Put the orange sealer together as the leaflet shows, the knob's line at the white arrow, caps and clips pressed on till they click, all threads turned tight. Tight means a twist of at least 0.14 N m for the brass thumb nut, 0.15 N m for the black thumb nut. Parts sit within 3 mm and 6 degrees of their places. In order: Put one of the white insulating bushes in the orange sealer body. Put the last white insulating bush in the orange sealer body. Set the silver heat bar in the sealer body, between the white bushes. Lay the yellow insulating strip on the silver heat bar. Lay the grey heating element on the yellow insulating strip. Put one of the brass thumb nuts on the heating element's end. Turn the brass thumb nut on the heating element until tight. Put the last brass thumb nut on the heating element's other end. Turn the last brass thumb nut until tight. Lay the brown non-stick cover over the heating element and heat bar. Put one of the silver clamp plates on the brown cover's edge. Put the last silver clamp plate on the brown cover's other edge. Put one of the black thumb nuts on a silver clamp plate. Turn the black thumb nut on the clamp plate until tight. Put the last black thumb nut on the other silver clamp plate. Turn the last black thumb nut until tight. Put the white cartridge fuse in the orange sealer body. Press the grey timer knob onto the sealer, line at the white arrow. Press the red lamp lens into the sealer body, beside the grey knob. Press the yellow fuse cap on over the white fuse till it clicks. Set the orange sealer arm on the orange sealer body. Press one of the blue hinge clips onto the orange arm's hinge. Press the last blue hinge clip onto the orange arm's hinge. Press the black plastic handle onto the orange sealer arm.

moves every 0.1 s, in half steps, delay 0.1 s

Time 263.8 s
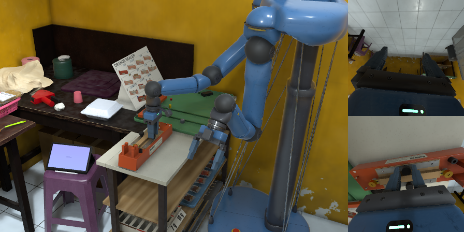C526 R479711623500600500470500405031e547650664 L527685527465583456578500438094e585689599

R500500500500392500500
R502500501502392501500
R502500501502390501500
R500500500500390500500
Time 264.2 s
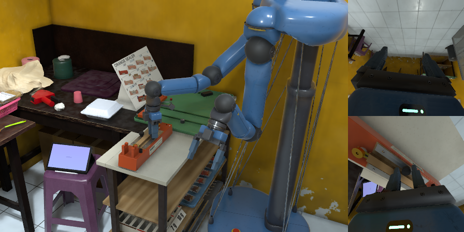C526 R479711623500600500550500414031e548651664 L527685527465583456578500438094e585689599

R500500500500392500500
R500498500500392500500
R500500500500392500500
R500500500500392500500
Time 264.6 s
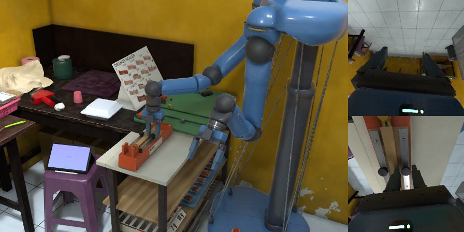C526 R479711623500600500598500480031e548651664 L527685527465583456578500438094e585689599

R500500500500390500500
R500498500502390501500
R500498500502392501500
R502498501500392500500
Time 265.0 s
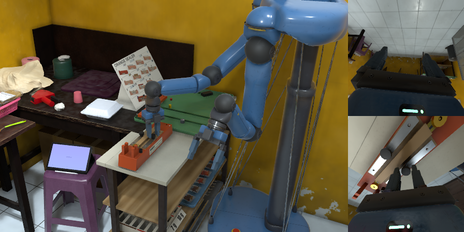C526 R479711623500600500580500560031e547650664 L527685527465583456578500438094e585689599

R500500500500394500500
R500500500500412500500
R500500500500434500469
R500500500500464500500
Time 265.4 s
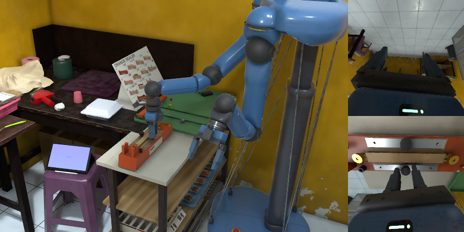C526 R479711623500600500516500599031e547650664 L527685527465583456578500438094e585689599

hold
hold
hold
hold
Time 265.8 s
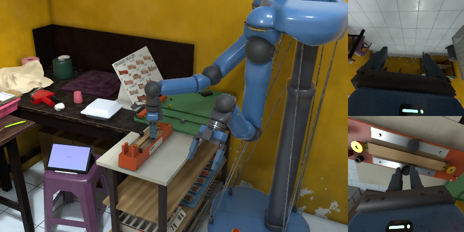C526 R479711623500600500500500600023e547650664 L527685526465583456578500438094e585689599

R502498501500504500500
R502498501500526500500
R502498501500552500500
R501498503500578500500
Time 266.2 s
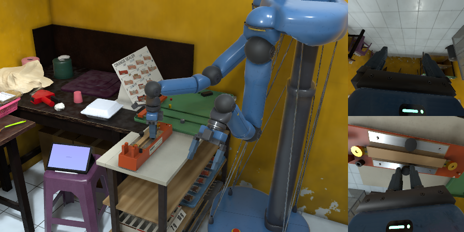C526 R479711623500600500514500599023e547650664 L527685526465583456578500438094e585689599

R501498503500600500500
R501498503500608500500
R501498503500608500500
R501498503500610500500
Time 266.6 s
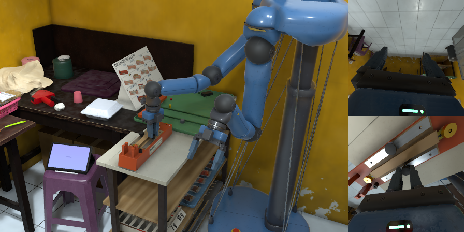C526 R479711623500600500578500563023e547650664 L527685526465583456578500438094e585689599

R501498503500610500500
R501498503500610500500
R501498503500610500500
R501498503500608500500
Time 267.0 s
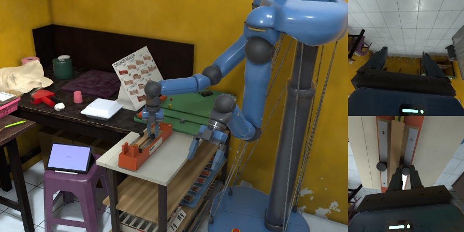C526 R479711623500600500599500483023e547650664 L527685526465583456578500438094e585689599

R501498503500608500500
R501498503500610500500
R501498503500610500500
R501498503500610500500
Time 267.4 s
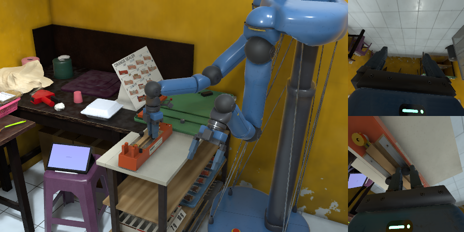C526 R479711623500600500554500416023e547650664 L527685526465583456578500438094e585689599

R501500503500610500500
R501500503500610500500
R501500503500610500500
R502500501500608500500
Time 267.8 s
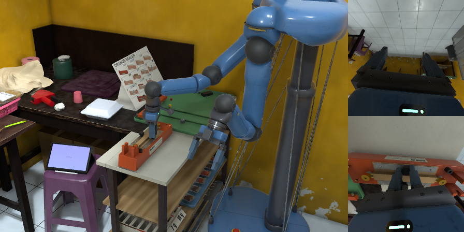C526 R479711623500600500473500404023e547650664 L527685526465583456578500438094e585689599

R502500501500608500500
R502500501500610500500
R502500501500610500500
R502500501500608500500
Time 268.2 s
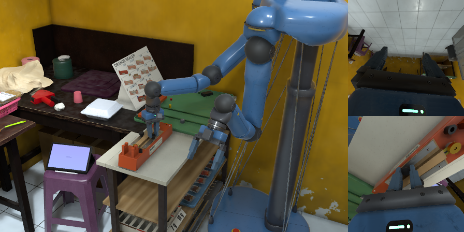C526 R479711623500600500410500456023e547650664 L527685527465583456578500438094e585689599

R502500501500608500500
R502500501500610500500
R502500501500606500500
R502500501500588500500
